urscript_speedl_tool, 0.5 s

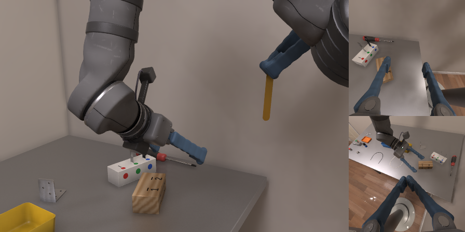R 169 88 606, -70 71 -4, -5 1 100, 0. L 5 265 670, 45 58 68, 83 0 -56, 96. Camera 431, 0 28 96, 100 0 0

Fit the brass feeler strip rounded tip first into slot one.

speedl(in_tool([0.000, 0.000, 0.000, 0.00, 0.00, 0.00]), a=5) # right
rq_move(255) # right
speedl(in_tool([-0.085, -0.100, 0.060, 0.52, 0.01, -0.38]), a=5) # left
rq_move(58) # left
